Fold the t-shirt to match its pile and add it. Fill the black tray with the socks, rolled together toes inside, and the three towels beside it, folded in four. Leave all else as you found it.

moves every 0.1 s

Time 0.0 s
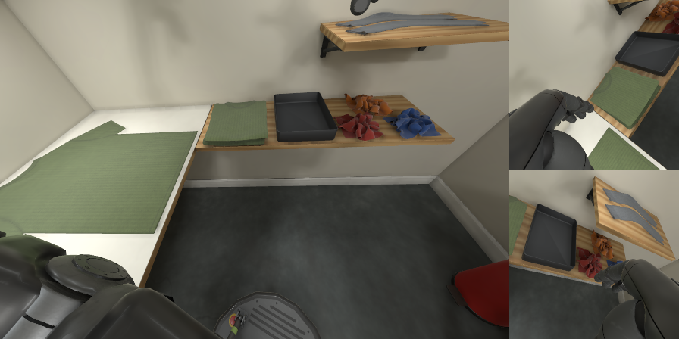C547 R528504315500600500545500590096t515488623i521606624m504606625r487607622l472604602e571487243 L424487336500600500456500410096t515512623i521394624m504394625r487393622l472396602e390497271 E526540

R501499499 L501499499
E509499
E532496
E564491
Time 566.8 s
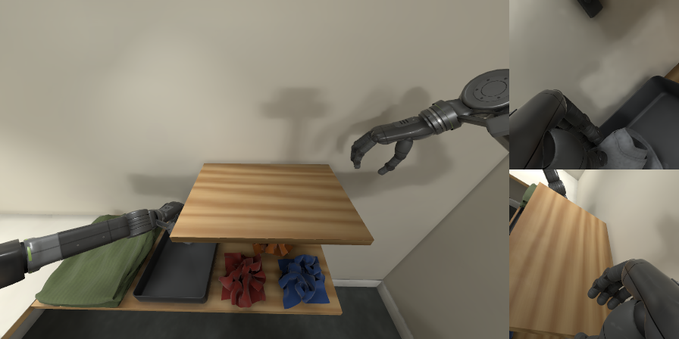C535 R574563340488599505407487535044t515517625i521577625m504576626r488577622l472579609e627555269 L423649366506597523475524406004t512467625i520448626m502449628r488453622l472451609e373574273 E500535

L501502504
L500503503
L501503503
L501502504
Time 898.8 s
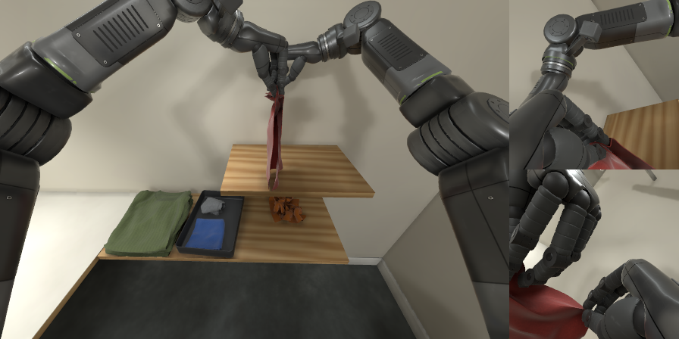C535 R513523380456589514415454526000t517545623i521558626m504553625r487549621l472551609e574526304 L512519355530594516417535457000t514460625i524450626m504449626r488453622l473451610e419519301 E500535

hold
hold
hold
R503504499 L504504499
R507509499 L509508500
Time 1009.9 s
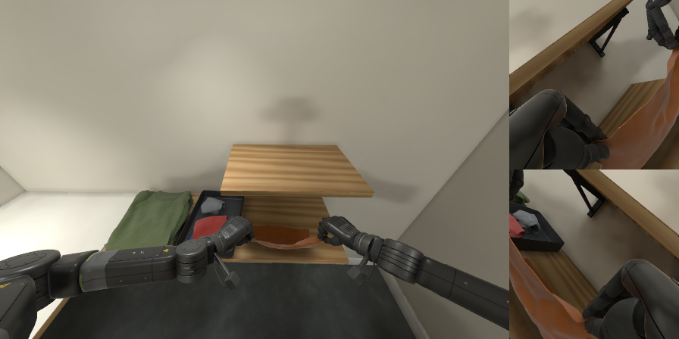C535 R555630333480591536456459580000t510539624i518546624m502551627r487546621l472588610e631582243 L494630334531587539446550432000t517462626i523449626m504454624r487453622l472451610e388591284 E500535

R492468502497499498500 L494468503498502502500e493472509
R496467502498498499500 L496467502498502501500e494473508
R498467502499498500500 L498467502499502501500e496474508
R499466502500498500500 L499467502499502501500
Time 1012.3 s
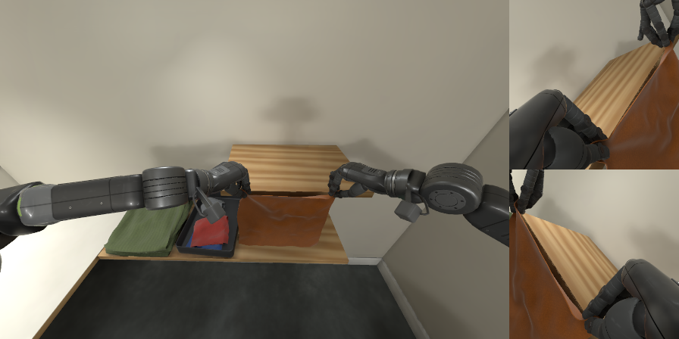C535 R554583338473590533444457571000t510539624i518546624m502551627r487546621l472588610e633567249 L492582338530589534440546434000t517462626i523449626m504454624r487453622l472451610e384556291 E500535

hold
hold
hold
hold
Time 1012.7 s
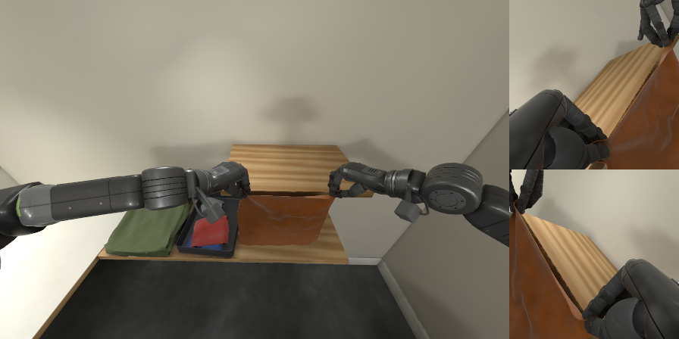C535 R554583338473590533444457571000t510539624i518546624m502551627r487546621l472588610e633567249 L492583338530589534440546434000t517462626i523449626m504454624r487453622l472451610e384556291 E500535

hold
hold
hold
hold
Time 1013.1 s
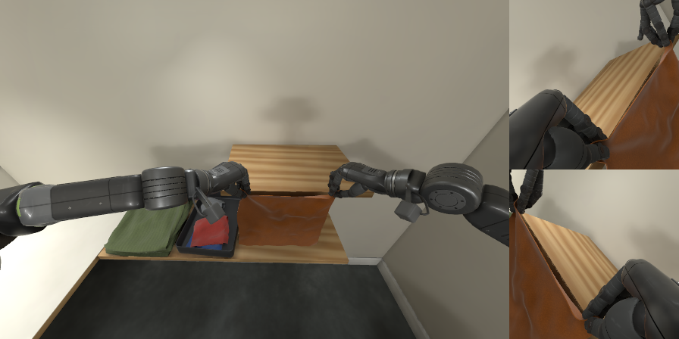C535 R554583338473590533444457571000t510539624i518546624m502551627r487546621l472588610e633567249 L492583338530589534440546434000t517462626i523449626m504454624r487453622l472451610e384556291 E500535

hold
hold
hold
hold
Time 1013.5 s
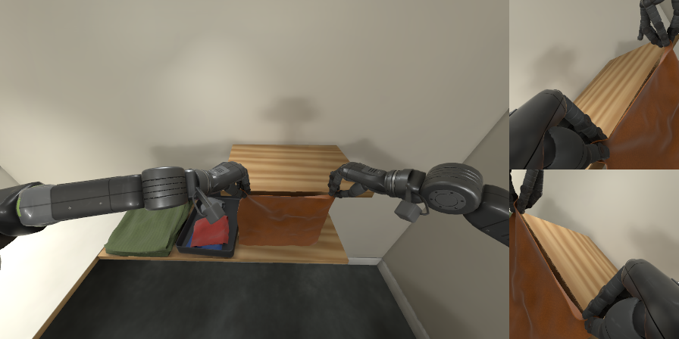C535 R554583338473590533444457571000t510539624i518546624m502551627r487546621l472588610e633567249 L492583338530589534440546434000t517462626i523449626m504454624r487453622l472451610e384556291 E500535

hold
hold
R499496504501499500500 L499496504
R500492510501498501500 L499493510
R500489518502497501500 L499491517499500500500
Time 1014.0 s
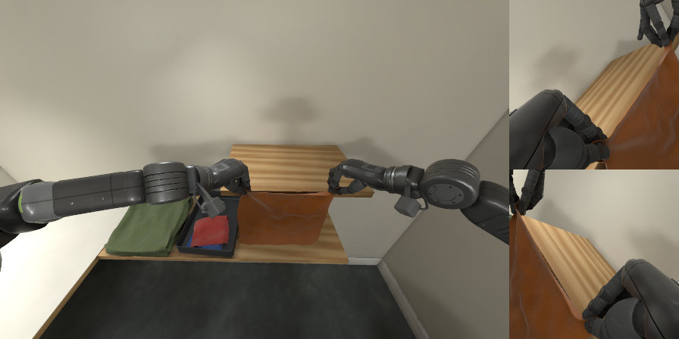C535 R554581340471590534443456570000t510539624i518546624m502551627r487546621l472588610e633568251 L492581341530589534440546434000t517462626i523449626m504454624r487453622l472451610e385555291 E500535

R500489523502496501500 L499490522
R499492526 L499492526
R499495527 L499496527500501500500
R499498527 L499498527
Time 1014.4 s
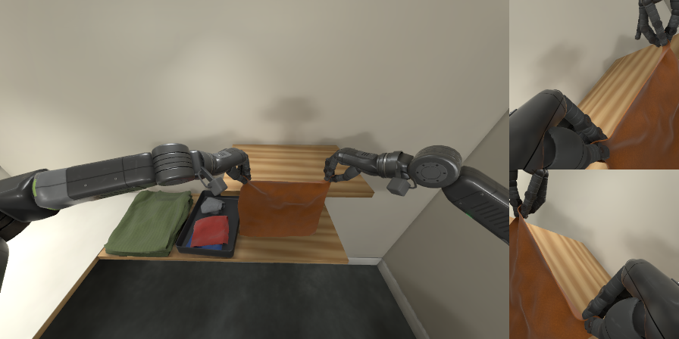C535 R554579351470589534441454567000t510539624i518546624m502551627r487546621l472588610e629573260 L492579351530589533439545434000t517462626i523449626m504454624r487453622l472451610e387553293 E500535

R500498527 L498498527e509495507
R500498527 L499498527e508495507
R500498527 L499498527e509495507
R499498527e487502522 L499498527
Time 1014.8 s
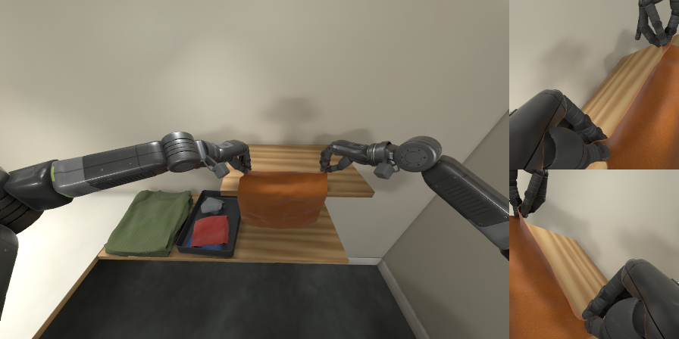C535 R554578362470589534441455567000t510539624i518546624m502551627r487546621l472588610e624576269 L492578363531589533439545434000t517462626i523449626m504454624r487453622l472451610e391551296 E500535

R499497527 L498498527
R499494527501500500500 L499494527
R499494526 L499494527
R499490526 L499490526
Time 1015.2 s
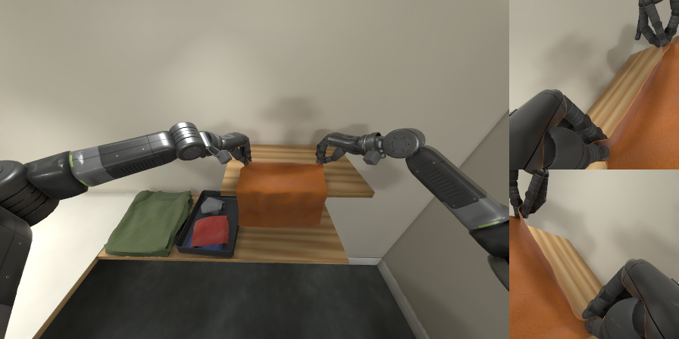C535 R554577372469589534441454567000t510539624i518546624m502551627r487546621l472588610e618576278 L492577372531589533439545434000t517462626i523449626m504454624r487453622l472451610e396550299 E500535

R500488525 L498488525
R499486524 L499487524
R499486523 L499486524
R499485523 L499485523
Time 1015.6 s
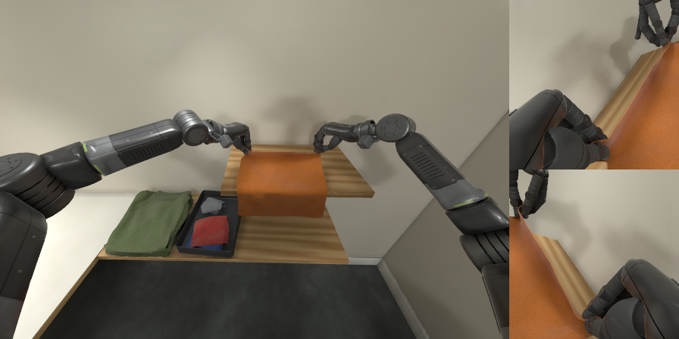C535 R554573382469589534441454567000t510539624i518546624m502551627r487546621l472588610e612574286 L492573383531589533439545434000t517462626i523449626m504454624r487453622l472451610e401548302 E500535

R500484522 L499483522
R499482521 L499483521
R499481520 L499482520
R499481518 L499482517
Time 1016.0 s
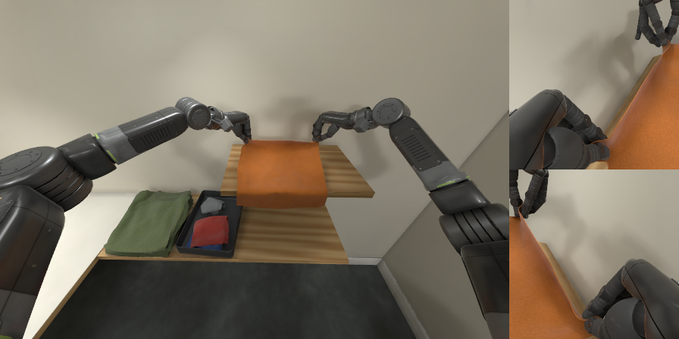C535 R554566392469589534441454567000t510539624i518546624m502551627r487546621l472588610e605570294 L492566393531589533439545434000t517462626i523449626m504454624r487453622l472451610e408547305 E500535

R500483514 L499483514
R499486510 L499486510
R499490506 L499490506
R499493503 L499493503
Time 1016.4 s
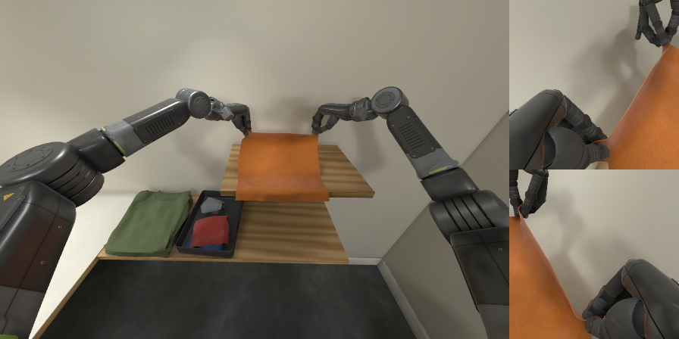C535 R554561396469589534441454567000t510539624i518546624m502551627r487546621l472588610e600565298 L492561397531589533439545434000t517462626i523449626m504454624r487453622l472451610e412546307 E500535

hold
hold
L499499498
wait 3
R500498498
hold
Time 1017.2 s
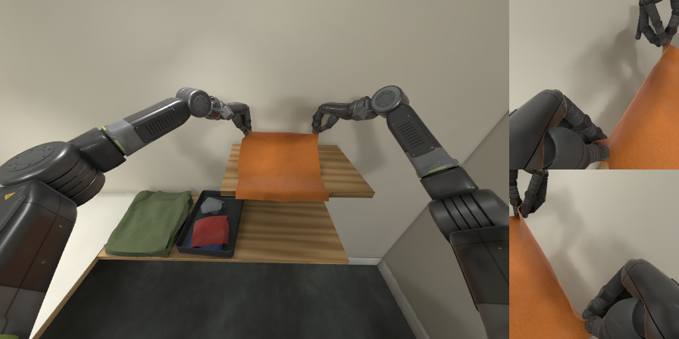C535 R555561397470589534441454567000t510539624i518546624m502551627r487546621l472588610e600565298 L492561397531589533439545434000t517462626i523449626m504454624r487453622l472451610e413545307 E500535

hold
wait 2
R499499501 L499499500
R499499503 L499499503
R498500506 L499500506501500499500
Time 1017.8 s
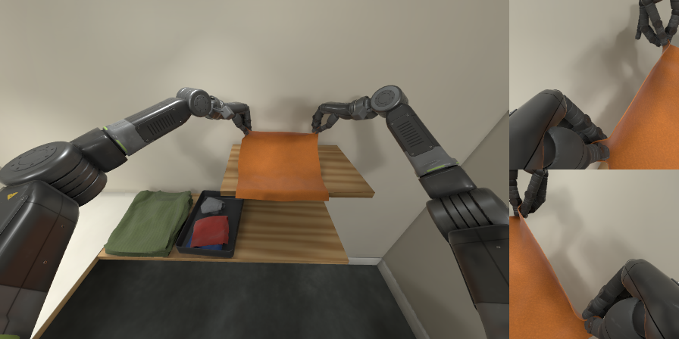C535 R555561398470589534441454567000t510539624i518546624m502551627r487546621l472588610e599565299 L492561398531589533439545434000t517462626i523449626m504454624r487453622l472451610e413546308 E500535

R499500507501500500500 L499501507501499499500e506501502
R499501507 L499501507e506500502
R499500506 L499499506501500499500
R499499504 L499499504501500499500
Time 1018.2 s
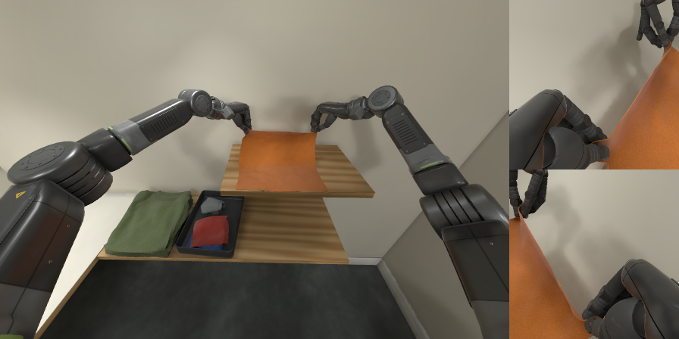C535 R555562401469589535441454566000t510539624i518546624m502551627r487546621l472588610e596564301 L492562402532588534440547435000t517462626i523449626m504454624r487453622l472451610e416546308 E500535

R499499502 L498499502
R499499500
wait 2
R499498499
hold
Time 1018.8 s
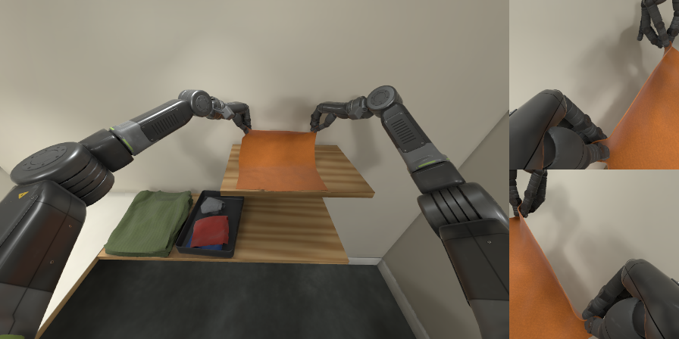C535 R555562402469589535441454566000t510539624i518546624m502551627r487546621l472588610e595563301 L492562402532588535441547435000t517462626i523449626m504454624r487453622l472451610e416546309 E500535

hold
L499498498
hold
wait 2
R499499493 L499499493501499500500
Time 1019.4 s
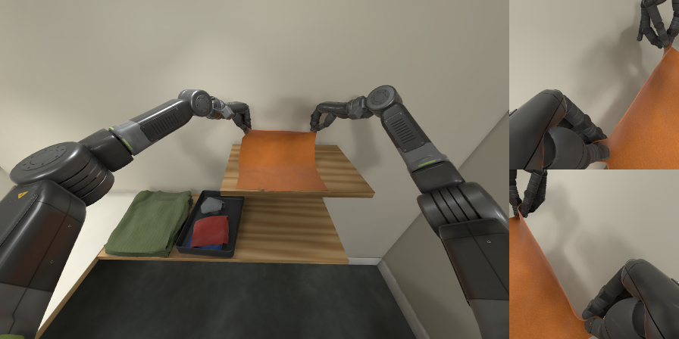C535 R555562402469589535441454566000t510539624i518546624m502551627r487546621l472588610e595563301 L492561402532588535441547435000t517462626i523449626m504454624r487453622l472451610e416546309 E500535

R499499487501501501500 L499499487
R499500479501502501500 L498499480501498500500
R499500475501503501500e522510483 L499499475501497499500
R499500473501503501500e523508482 L498501473
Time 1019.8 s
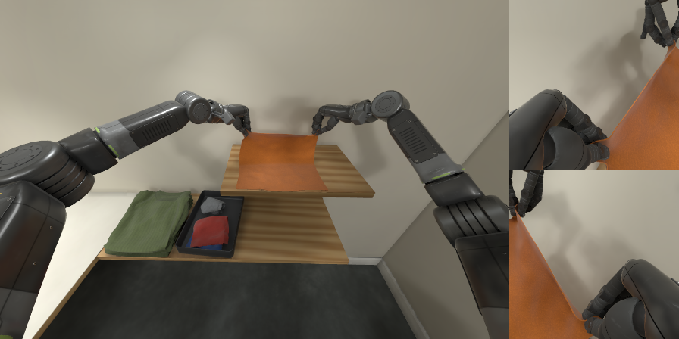C535 R554562394470588537444452567000t510539624i518546624m502551627r487546621l472588610e602567296 L492562395531587537443548433000t517462626i523449626m504454624r487453622l472451610e409544306 E500535

R498501473501503501500 L498502473500498499500
R497503473500502500500 L498503474500497500500e484493491
R497504474499502500500 L498503475500497500500e486493491
R498505474499502500500 L498505474499497501500
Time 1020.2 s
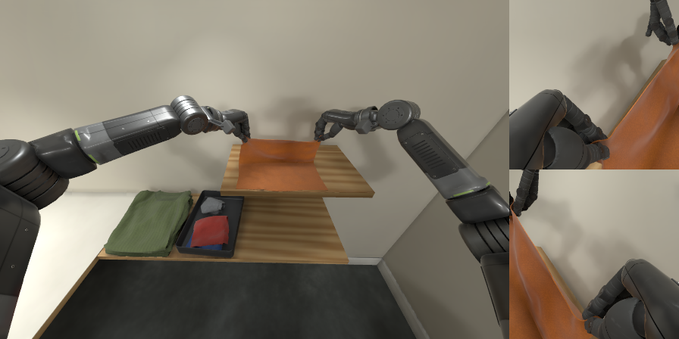C535 R554563384471587539447451569000t510539624i518546624m502551627r487546621l472588610e610570289 L491563385530587539446549432000t517462626i523449626m504454624r487453622l472451610e402542302 E500535

R498506474499503500500 L499506474499497501500
R498506475499503499500 L499506474499497501500
R498507475499503499500 L498507475499498500500
R498508476 L498509476499498500500
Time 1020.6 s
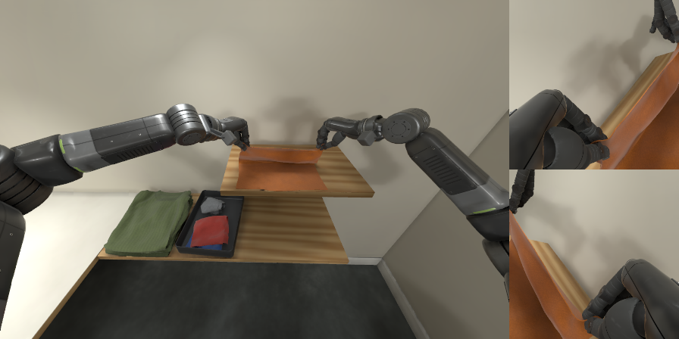C535 R553566375473588539449453572000t510539624i518546624m502551627r487546621l472588610e616571282 L491566375528588539448547429000t517462626i523449626m504454624r487453622l472451610e397542299 E500535

R498509477499502500500 L498510477499497500500
R498511478499502499500 L499511478499497501500
R498513478499503499500 L499513478498498501500
R498515479498502499500 L499515479498498501500e494504497
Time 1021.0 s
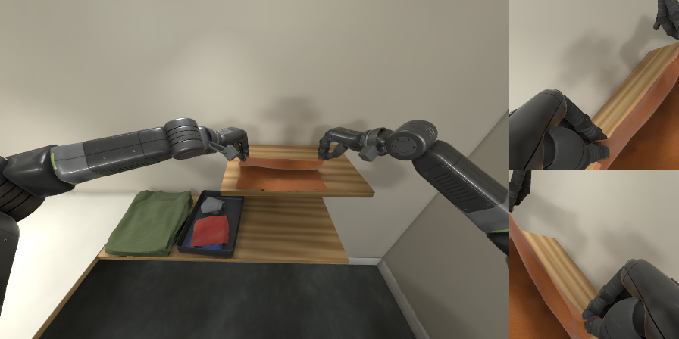C535 R553572366475589539451454574000t510539624i518546624m502551627r487546621l472588610e621573276 L490571367526589538450546426000t517462626i523449626m504454624r487453622l472451610e394545298 E500535

R498516480498502499500 L499516480498498501500e495504497
R498517482498502499500 L499518481498498502500e497506499
R498518483498503499500 L499518483498497502500e498509500
R499517486498503499500 L499517486498497501500e498507500
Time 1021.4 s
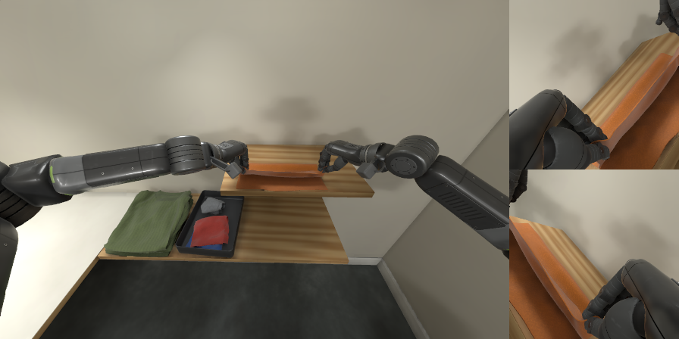C535 R553578360477590537453456577000t510539624i518546624m502551627r487546621l472588610e624574270 L490578361523590537452543424000t517462626i523449626m504454624r487453622l472451610e393548297 E500535

R499515489498502498500 L499515489498498501500
R499511492498501499500 L499511492498498501500
R499508494498501499500 L499509494
hold
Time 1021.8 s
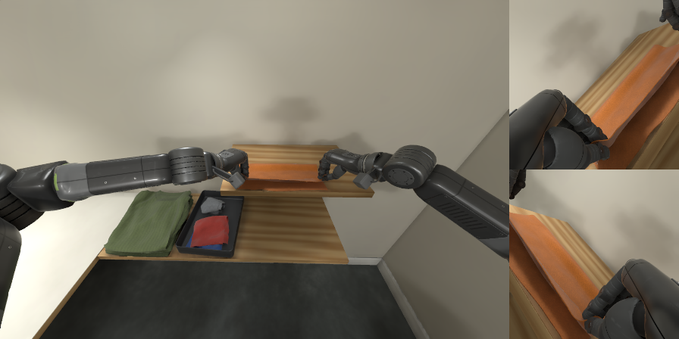C535 R552584357479591535454459579000t510539624i518546624m502551627r487546621l472588610e625575267 L490584357521591535454541421000t517462626i523449626m504454624r487453622l472451610e392550297 E500535

hold
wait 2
R499501498 L499501499
R499503498500501499500 L499504499499500501500
R498506497499501499500 L499506500
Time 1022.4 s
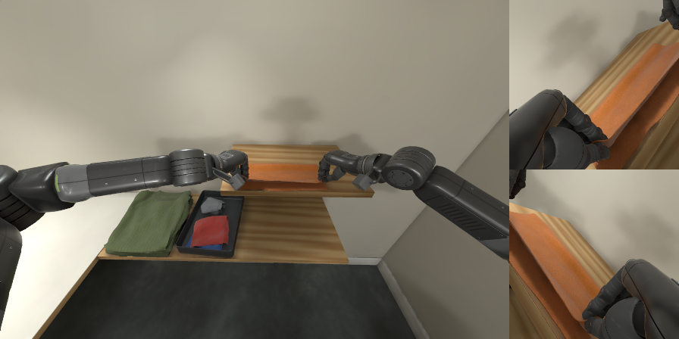C535 R552585357480591535455459579000t510539624i518546624m502551627r487546621l472588610e625575267 L490585357520591535453540421000t517462626i523449626m504454624r487453622l472451610e393550297 E500535

R498507497499500499500 L498507500498500501500
R498507497498500499500 L498507500
R499506497 L498507500
R498504498499500499500 L499505500499500500500
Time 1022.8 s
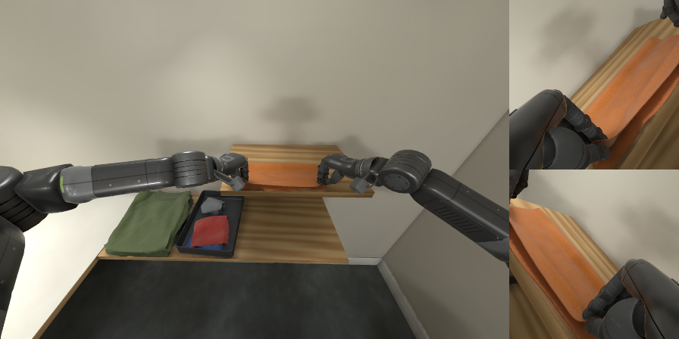C535 R552588356481592533454462580000t510539624i518546624m502551627r487546621l472588610e625576267 L490588358519592533453538421000t517462626i523449626m504454624r487453622l472451610e393552298 E500535

R499503498 L499503500
hold
hold
hold
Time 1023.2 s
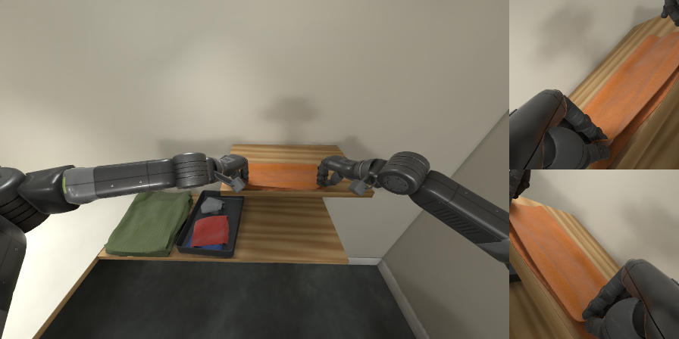C535 R552589356481593533454462580000t510539624i518546624m502551627r487546621l472588610e625576267 L490589358519593532453538420000t517462626i523449626m504454624r487453622l472451610e393552298 E500535

R499500498495500497500t506518493i501491496m502492496r500503501 L498499498495500503500t500475490i497511495m500502499r500498500l499498500
R500500498491500495500t505505497i502504500m501503498r500507501l500494501 L498499498491500506500t499491495i498499499m500491501r499489501l498490501
R500499498491500495500t505489500i503519502m501515499r499518502l502486500 L498498498490500507500t498509498i499486501m500482502r499480500l499479500
R500499498493500495500t504484501i502523502m501522501r499520501l502484499 L499499498492500505500t498517499i500482500m500478502r500479500l501478500
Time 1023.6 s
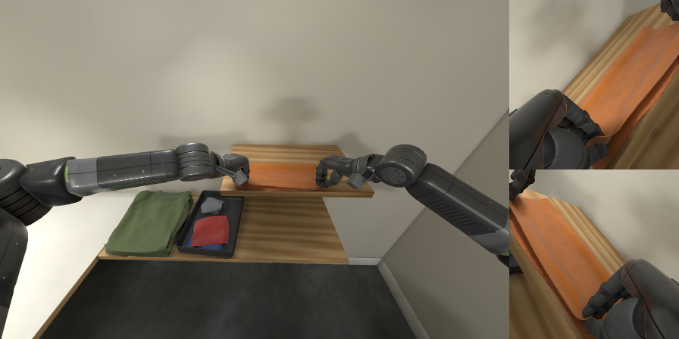C535 R552589355486596524453472583000t512538623i520552625m503555626r487554622l472582611e624575271 L489589358513596524451527417000t516460624i521444626m504446625r487443622l471442610e396548299 E500535

R500499497494500496500t504482501i502521500m501516499r500513500l501492498 L498499496494500504500t499520500i500482499m500482500l502485499
R500499496495500497500t501490500i501510499m501507499l499499499 L498499495495500503500t499511500i500491499
R500499496495500497500t500497500r501505499 L498499496495500503500t500503500m500497500e505491502
R500499496495500496500 L498499497495500503500
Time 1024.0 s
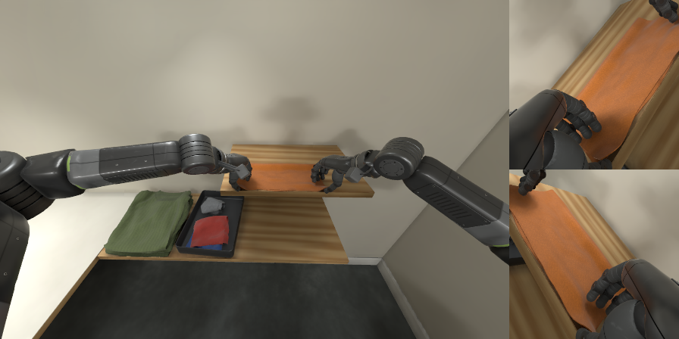C535 R553590354490598517452481585034t515522624i522571625m504571625r487567622l472573609e622574273 L488589356508598516450518415034t515478624i521428625m504429625r487429622l473427609e397545300 E500535

R500498497495500497500 L498498497495500502500
R501499497495500497500 L498499496495500502500
R501499497496500497500 L498499497496500502500
R500499497496500498500 L498499497497500502500
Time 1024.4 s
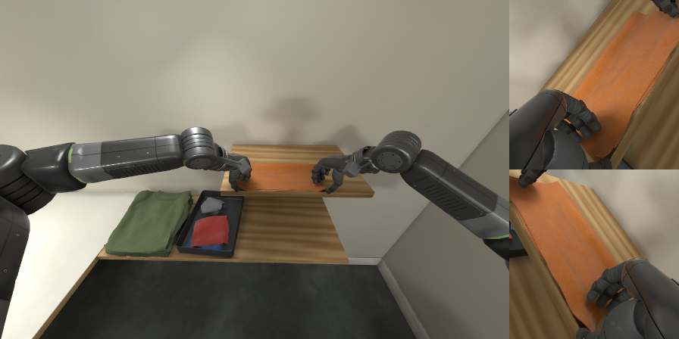C535 R554590353494599511451488586034t515522624i522571625m504571625r488571622l472574610e621573276 L488589355506599510450511414033t515477625i521429625m504429626r487429622l473427609e399543300 E500535

R499497497498500499500 L498497497
R499494498 L499495498
R499490498 L499491499
R499488499 L499488499
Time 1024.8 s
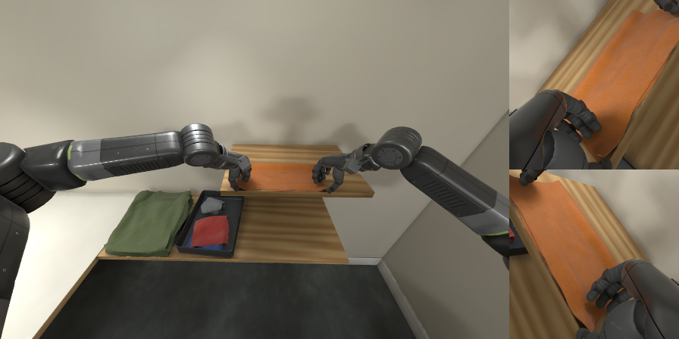C535 R554589352496600508451491586034t515523624i522571625m504571625r488571622l472574610e620572277 L488588355504600508449509414033t515477625i521429625m504429626r487429622l473427609e399542300 E500535

R500487499 L499486499
R499487499 L499487499
R499491499 L499491499
hold
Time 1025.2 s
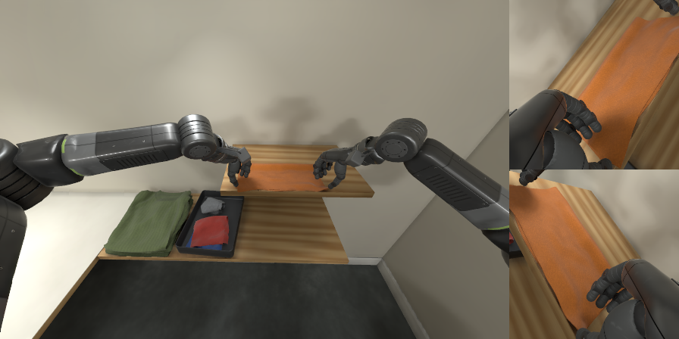C535 R554584352496600509451490586034t515523624i522571625m504571625r488571622l472574610e620570278 L488584355504600508449509414033t515477625i521429625m504429626r487429622l473427609e399540300 E500535

hold
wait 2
R501493497501499501500t500497500i499503501m500503500r500503500l500503500 L499497498502500499500t500502500i500498500m500498500r500498500l500497500
R502488495502497501500t500492500i499508501m500509500r500509500l500509500 L499494498503500498500t500508500i500493500m500492500r500492500l500492500
R502487495503495502500t500486500i500513500m500514500r500513500l500514500 L499493498504499498500t500513500i500487500m500487500r500488500l500487500
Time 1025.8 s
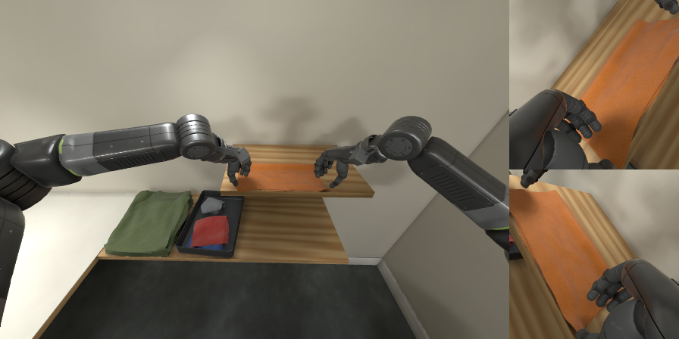C535 R554582352494599510449489586039t515520624i521574626m504574625r488574622l472577610e620570277 L487583355506599510450511414038t515479625i521426625m504427626r487426622l472424609e398540299 E500535

R501490497504493503500i500511500r500511500l501510500e506497492 L501494498504499497500t500512500i500488500m500488500r500488499l500488500
R499494502505493504500r500507500l501505499 L503497500504499497500
R496496507505493504500 L506498502505499498500
R493498512504493504500 L509499504505499498500
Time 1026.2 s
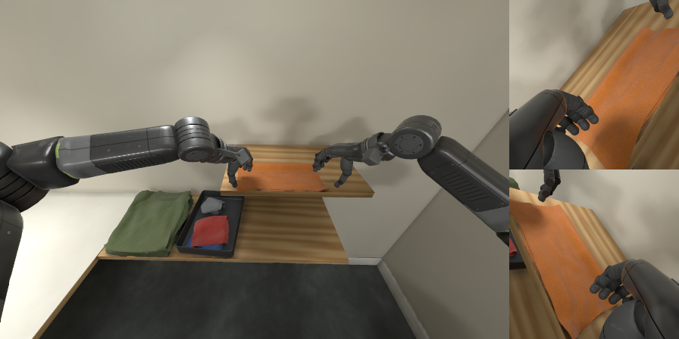C535 R554579353489598515442481580062t515509624i521585626m504585625r488586622l473587609e622570276 L489581356509598516451518414061t515491625i521415625m504415626r487415621l472412609e398541300 E500535

R491498516504492504500 L512499505504498498500
R489498519504492504500 L513499507504498497500e511499507
R488498521504493503500 L514499507504498497500
R487498522504493503500 L515499507505499498500
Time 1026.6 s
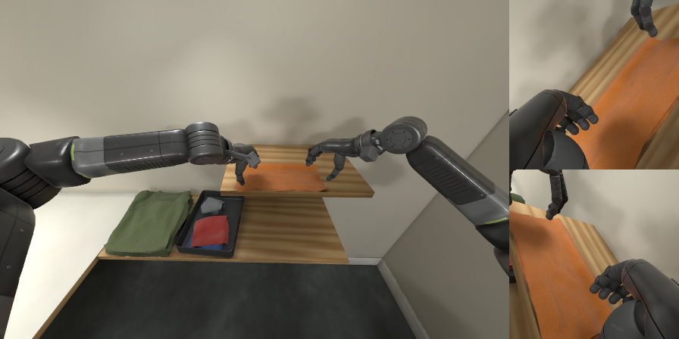C535 R550579361482597518435474572062t515508624i521585626m504585625r488586622l473588609e618572280 L494581358511597522454524415061t515491625i521415625m504415626r487414621l472412609e402541302 E500535

R487498522505493504500 L515499507504499498500
R487498522505492504500 L515499508504499498500
R488499521505493504500 L514499508504498497500
R489499520504493504500 L512499507505498497500
